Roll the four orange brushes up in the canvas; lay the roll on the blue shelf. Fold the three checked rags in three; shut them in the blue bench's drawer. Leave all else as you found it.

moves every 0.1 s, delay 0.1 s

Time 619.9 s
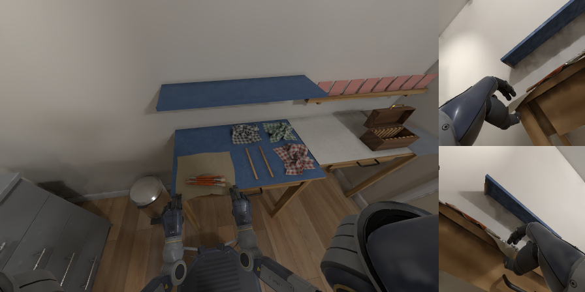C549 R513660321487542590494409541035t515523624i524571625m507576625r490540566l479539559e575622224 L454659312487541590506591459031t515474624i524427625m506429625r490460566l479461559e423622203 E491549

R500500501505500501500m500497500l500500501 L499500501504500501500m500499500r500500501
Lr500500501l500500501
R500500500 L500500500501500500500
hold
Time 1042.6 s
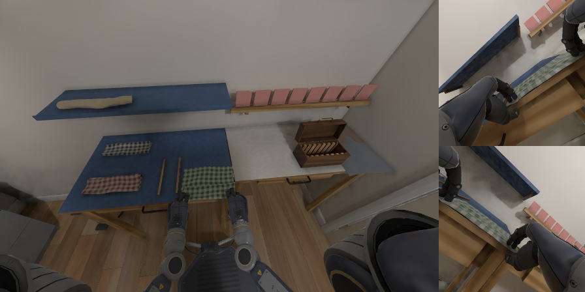C549 R510659315493567573490426567017t515534624i524567626m506565626r490540566l478539560e571618210 L462659311494568574503574432017t515467625i524435626m507435626r490460566l478461560e427616195 E494549

R500503497515500502500t500500501i500498500m500496499r499500500 L501504497514499501500t500499499i500504499m499504499
R500502497512500501500t500499500i500495500 L500503498511499501500i500504499m500504499
R500500498509500501500t500499500i500496500m500497500 L500501498509500501500t500502500i499504499m500505499
R499499499506500501500t500502499i500499499m500498499 L499500499506500501500
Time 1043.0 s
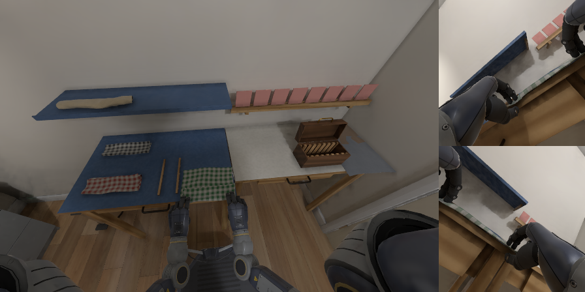C549 R510659314491552585492415551014t515534625i524564625m507563626r490540566l478539560e572621215 L463659310493552585502585448012t515465624i524438626m506438626r490460566l478461560e424618199 E494549

Rt501508498i500498499m500496498r501500498l501500499
Rt500499500i500500501m500499500r501500500l501500500
R500499500t500502499i500497500m500498499r500500499l501500499 L500500500500499500500
Rt500503499i499496499m499497499r500500497l500500498
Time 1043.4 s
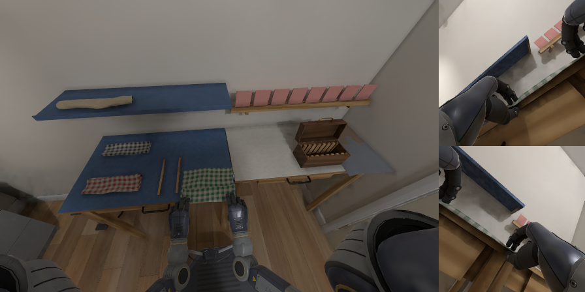C549 R510659314491547588492412547009t515537623i524561625m507560625r490540566l479539559e572622217 L463659310493547588501588453010t515466624i523441625m506441625r490460566l478461560e424619201 E494549

Rt500497501i500499500m500500501r500500501l500500501
Rl500500501 Li500501500
Rm500502501r500500502 Lm500501500
hold
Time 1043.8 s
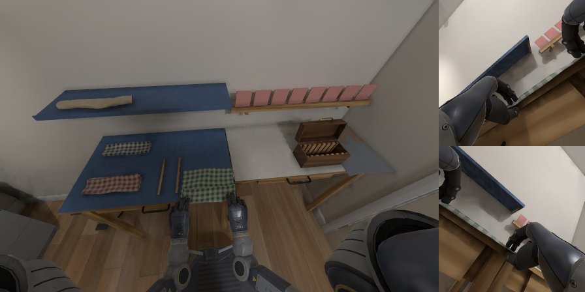C549 R510658314491547588492412547010t515535624i524560625m507559626r490540566l479539559e572621217 L463659310492547588501588453010t515466624i523441625m506441625r490460566l478461560e424619201 E494549

R500500500501500500500t500504500i500495500m500495500 L500500500501500500500t500496500i500506500m500505500
R500499500503500500500 L500499500502500500500i500505500
R500498500504500500500t500505500i500494500m500494500 L500499500504500500500t500496500i500506500m500506500
R500499500504500501500t500504500i500493499m500493499 L500499500504500500500t500496500i500507499m500506499
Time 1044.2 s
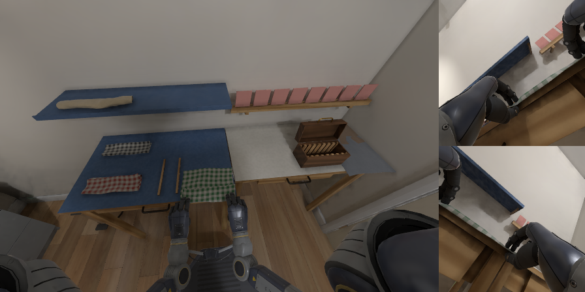C549 R510658315491545589492411544004t515537624i524557626m507556626r490540566l479539559e572622218 L463658310492545589501589455004t515463624i524444626m506444626r490460566l478461560e424620202 E494549

R500499500504500501500t500504500i500493499m500493499 L500499500504500500500t500496500i500507499m500507499
Rt500505500i499493499m500492499 Lt500495500i499508498m500507499
Rt500507500i499494499m499497499 Lt500494500i499507498m500507499
Rt500509498m499493497 Lt500494499i498504499m499504498
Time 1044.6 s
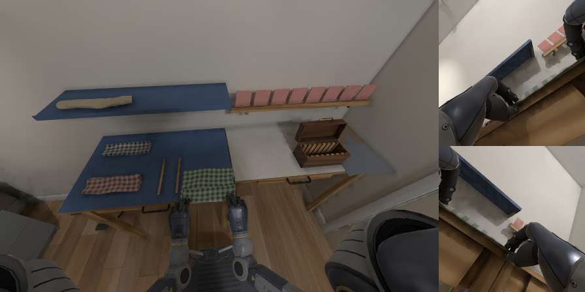C549 R510657315491540591493409540001t515537625i525553626m507554627r490540566l479539559e572623219 L463657310492541591501591459000t515462625i525447626m507447627r490460566l478461560e424620203 E494549

R500501500t501516495i497492497m499489495r500500498l500501498 Lt500488496i497508497m499507496r500500499l501500499
Rt502521492i496489496m499486493r500500497l501500497 Lt501482493i496511496m498511494r500500497l501500497
Rm498486493r500500497l501500497 Lt502480492i497512495m498512494
Rr500500497l501500497 Lr500500497l501500497
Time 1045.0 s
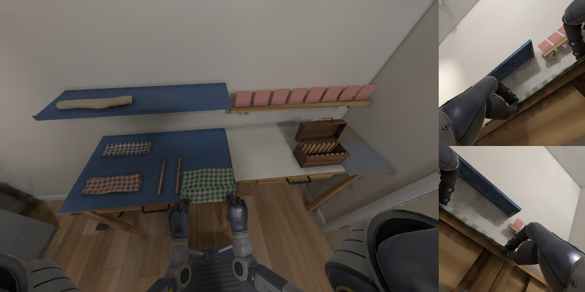C549 R510657315491540591493408540000t516539626i524551626m509554628r490540564l479539557e572623219 L463657310492540591501591460000t515461625i524448626m506447627r490460564l479461558e424620203 E494549

Rr500500497 Lr500500497l501500497
Rr500500497l500500498 Lr500500497
Rr500500497l500500498 Lt502481493r500500497l500500498
Rl500501498 Lr500500497l500500498
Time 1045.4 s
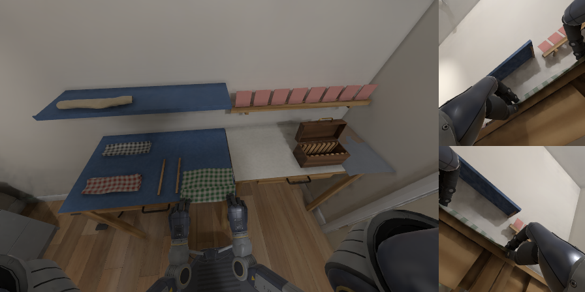C549 R510657315490540591493408539000t515539626i524551626m508554628r491540560l479539554e572623219 L463657310492540591501592460000t515460625i526449626m504448627r491460561l480461555e424620203 E494549

Rr500501498l500501498
Rr500501498 Lr499499498l500499498
Rl500501499
Rr499501499l500501499
Lr500499499l500499499
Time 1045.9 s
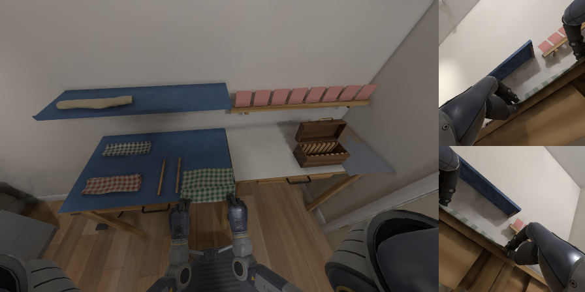C549 R510657315490540591493408539000t515539626i524551626m508554628r490541557l478541551e572623219 L463657310492540591501592460000t515460625i526449626m504448627r490459557l479460552e424620203 E494549

Rr499501499l500501499
Rr500501499 Lr500499499l500499499
Rr500502499 Lr500498499
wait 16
R501502500 L500501500499500500500
R501501500498500499500 L499500500498500500500
R502499500497500499500 L499498501497500500500
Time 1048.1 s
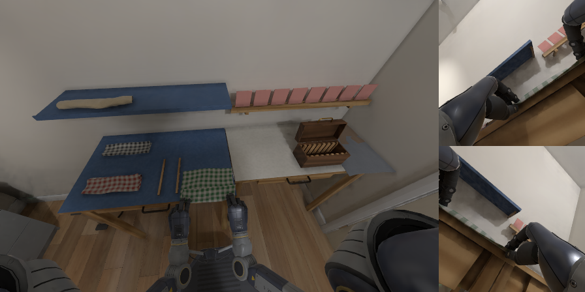C549 R510656315491541591493409540000t515539626i524551626m508554628r490543556l478542551e572622218 L463657310492541591501591459000t515460625i526450626m504448627r490457556l478459551e424620202 E494549

R502497500496500500500 L500495500496500500500
R503494501495500500500 L500493500495500500500
R503491502494500499500e501493487 L499490501494500499500
R502489502492501499500 L499488501492500499500
